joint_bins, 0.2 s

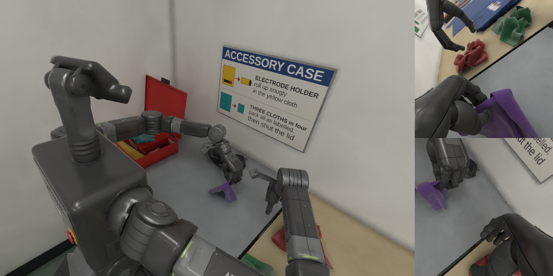R joints 61 76 -50 113 83 -71 12, 434 -341 963, -14 0 -99, 92 38 -13, 49, tips 15 15 125, 21 79 126, 4 79 125, -13 80 121, -27 82 109. L joints 84 6 -84 72 98 -58 -30, 476 -138 911, -1 0 -100, 1 100 0, 1, tips 16 -43 122, 21 -59 125, 4 -59 124, -13 -56 121, -28 -58 109. Torso joints 276. Base. Camera -92 -469 1559, 64 54 -55, 67 -74 5

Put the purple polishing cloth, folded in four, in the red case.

128 128 128 128 128 128 128 132 128 128 128 128 128 128 128 128 128 128 128 128 128 128 128 133 130 132 131 130 123 131 0 128 128 128 128 128 128 128 128 128 128 128 128 128 128 128 128 128 128 128
